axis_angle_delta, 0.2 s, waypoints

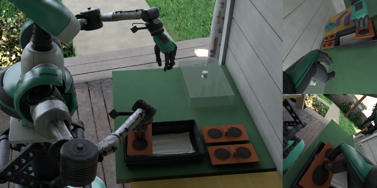R 356 -165 901, 2 -1 -100, 14 99 0, 7, tips 15 33 126, 21 56 123, 4 54 121, -10 40 66, -22 39 59. L 520 107 1001, 0 0 -100, -46 89 0, 26, tips 15 -27 124, 24 -67 125, 6 -67 125, -10 -40 66, -21 -39 59. Base. Camera 154 -1150 1856, 17 77 -61, 98 -22 -1

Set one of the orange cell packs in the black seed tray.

right position: -0.1 -0.1 -0.9; rotation: -0.05 0.94 0.34 0.5; gripper: 0.0; thumb: 0.0 1.1 -0.3; index: 0.0 -0.5 -0.2; middle: 0.0 -0.5 -0.2; ring: 0.0 0.0 0.0; little: 0.0 0.0 0.0
left position: 0.0 0.0 -0.1; rotation: -0.73 -0.68 0.06 0.3; gripper: 2.6; thumb: -0.1 0.0 0.0; index: 0.0 0.0 0.0; middle: 0.0 0.0 0.0; ring: 0.0 0.0 0.0; little: 0.0 0.0 0.0
base: 0.0 -0.1 0.0
